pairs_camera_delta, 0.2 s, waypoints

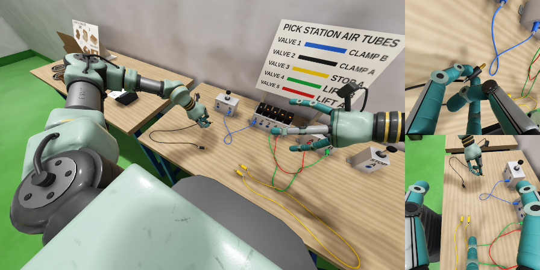R 247 -22 385, -63 -4 78, 77 -15 62, 142, tips 0 -82 147, 71 41 147, -71 41 147. L 24 -65 717, 52 44 73, 80 -55 -24, 19, tips 0 -28 101, 12 -1 145, -12 -1 145. Base. Head 33 52. Camera 608, 0 -61 -79

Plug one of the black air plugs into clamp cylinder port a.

R: position x=+0 y=+0 z=+0 | L: position x=+4 y=-11 z=+7 rotation rx=-0.1 ry=-2.4 rz=-3.2 grip=-15 thumb thumb_x=+0 thumb_y=+0 thumb_z=+0 index index_x=-16 index_y=+1 index_z=-7 middle middle_x=+16 middle_y=+1 middle_z=-8
